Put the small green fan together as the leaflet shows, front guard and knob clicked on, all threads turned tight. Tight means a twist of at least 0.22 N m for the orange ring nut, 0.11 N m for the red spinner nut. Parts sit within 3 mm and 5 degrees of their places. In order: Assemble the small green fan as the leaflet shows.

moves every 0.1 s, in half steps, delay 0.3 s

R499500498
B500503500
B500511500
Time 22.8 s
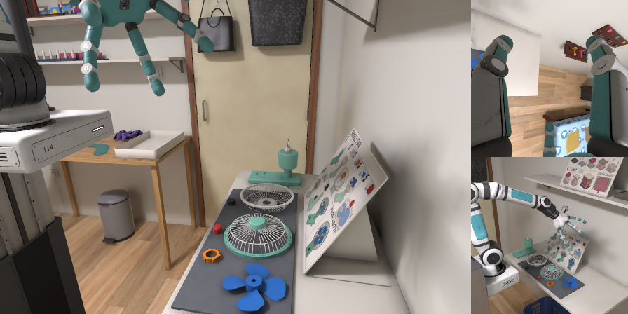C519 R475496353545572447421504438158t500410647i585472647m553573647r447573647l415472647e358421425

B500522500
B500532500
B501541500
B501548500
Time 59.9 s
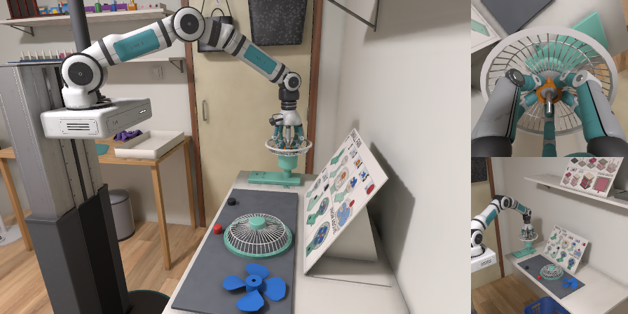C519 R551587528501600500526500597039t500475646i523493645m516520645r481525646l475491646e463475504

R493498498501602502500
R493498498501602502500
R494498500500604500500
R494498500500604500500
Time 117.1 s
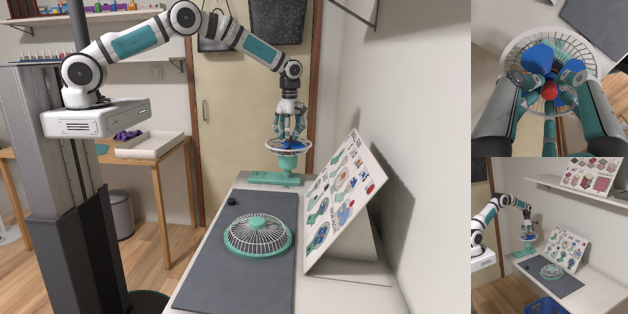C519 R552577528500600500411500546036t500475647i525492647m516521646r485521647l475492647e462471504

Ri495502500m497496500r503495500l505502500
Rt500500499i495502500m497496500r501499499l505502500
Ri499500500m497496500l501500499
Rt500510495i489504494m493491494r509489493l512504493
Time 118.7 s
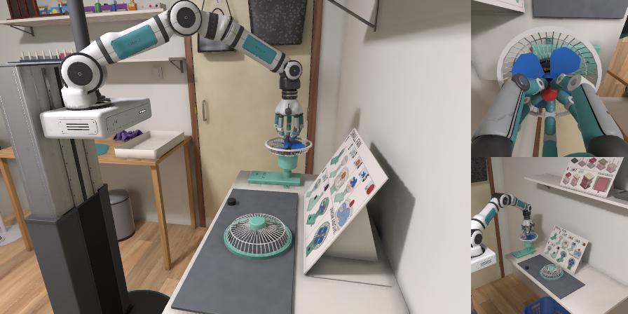C519 R552577528500600501467499594020t500482646i516494646m510514646r490516646l482495646e462471504

R497496497500602500500
R497496497500602500500
R497496497500602500500
R497496497500602500500
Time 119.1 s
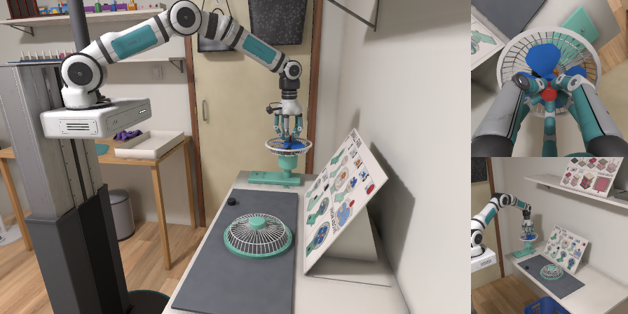C519 R552577529501600500542500591020t500482646i516494646m510514646r490515646l482495646e462471504

R497496497500602500500i470513476m482473475r516469475l533508475
R497496497502602499500
R497496497502602499500
R497496497500602500500
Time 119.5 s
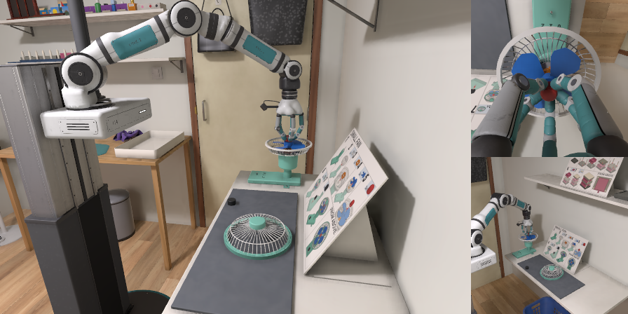C519 R552577529500600499594500535020t500482646i516494646m510514646r490515646l482495646e462471504

R495496497500602500500
R495496497500602500500
R495496497500602500500
R495496497500602500500r515468476
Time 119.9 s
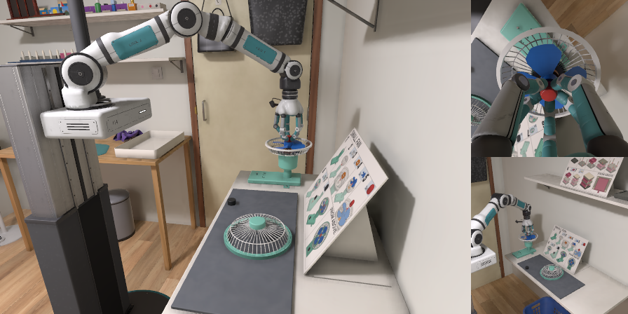C519 R552577529500600499592500460020t500482646i516494646m510514646r490515646l482494646e462472504

R495496497502602499500
R495496497499602498500
R495496497500602500500
R495496497500602500500
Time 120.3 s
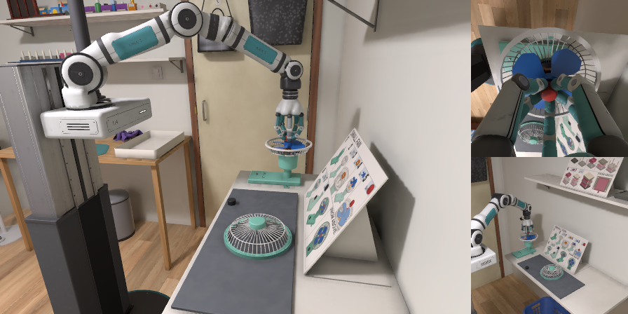C519 R552577528499600500537500407020t500482646i516494646m510514646r489515646l482494646e462472504

R496496499500602500500
R494496500499602498500
R496496499499602498500
R496496499500582500500t500514492i482507488m490483488r510481488l520506488
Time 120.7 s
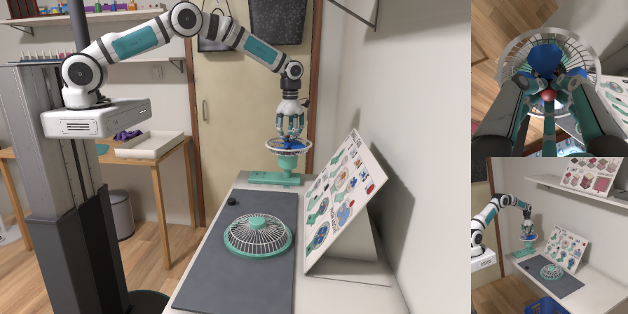C519 R552577528499600500461500408020t500482646i516494646m509514646r489515646l482494646e462472504

R496496499500540500500t500501499i498501499m499498499r501498499l502501499
Rt500499500i501500500m500501500r499500500l499500500
Rm500501500r499500500
R496496499500478500500t500500499r499500499
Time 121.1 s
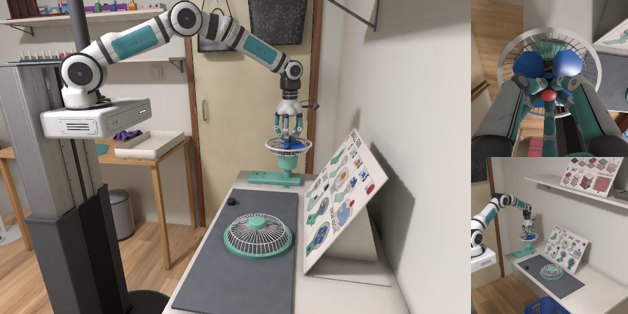C519 R552577528499600500413500450021t500481646i517494646m510514646r489515647l482494646e462472504

R496496499500438500500t500500499i500500499m500500499r499500499l500500499
R498496499500408500500t500497499i503499499m502503499r498503499l496499499
R498496499500398500500t500495499i506498499m505505499r497505500l494498499
R498496499500398500500t500495500i506498499m505505499l495498500
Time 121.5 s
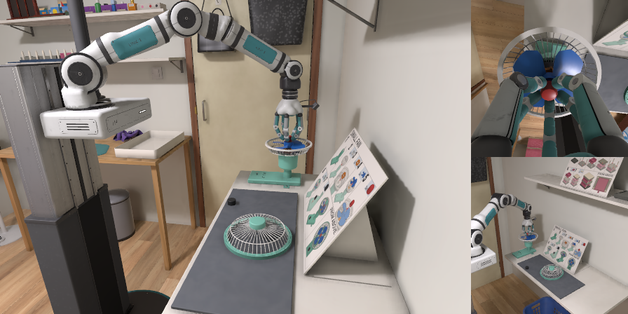C519 R552577528499600500420500440025t500478647i519494647m511516647r488516647l480493647e462472504

R498498499500398500500t500498501i504499501m503503501l497499501
R497498497500398500500i501500501m501501501
R497498497500398500500
R497496497502398499500l501500500
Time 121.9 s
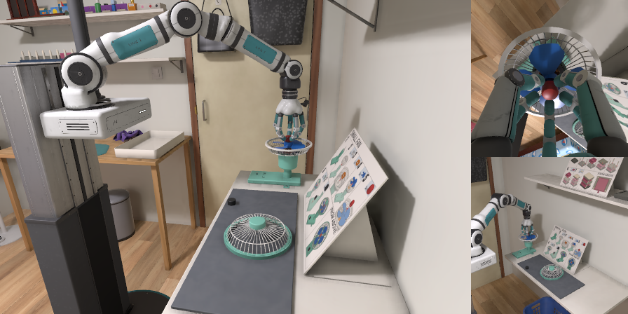C519 R552577529499600499484499401036t500474646i524492645m515521646r485521646l475492646e462472504

R498496499502398499500
R498498499500400500500
R498498499500398500500
R497498497500398500500
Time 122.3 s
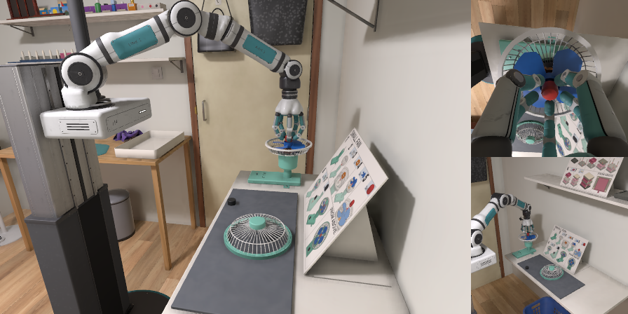C519 R552577528500600500558500418036t500474647i525492646m515521647r485521646l475492647e462471504

R497498497500398500500
R496498499500398500500
R496498499500398500500
R498498499500398500500
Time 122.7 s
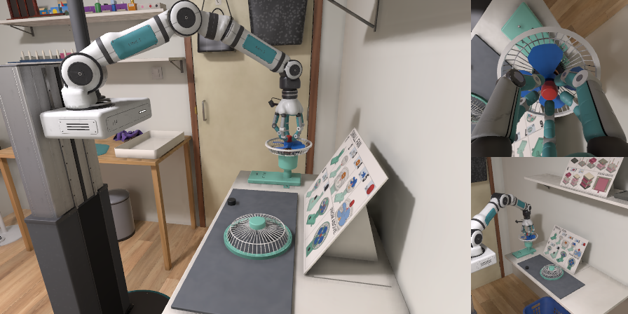C519 R552577528500600500598500482036t500474647i525492646m515521647r485521646l475492647e462471504

R497498497500400500500
R497496497500400500500
R498496499500398500500
R498498499500398500500
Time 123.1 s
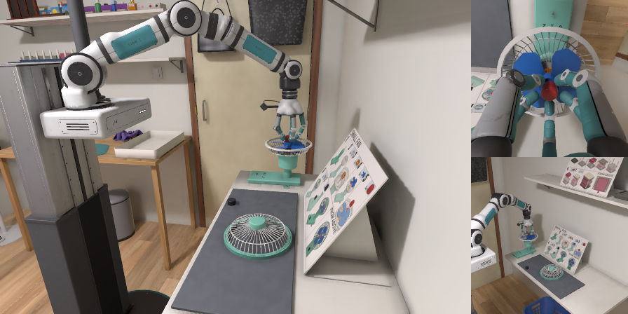C519 R552577528500600500583500556036t500474647i525492646m515521647r485521646l475492647e462471504

R498498499499398498500
R498496499499398498500
R496496499500398500500
R495498497500398500500
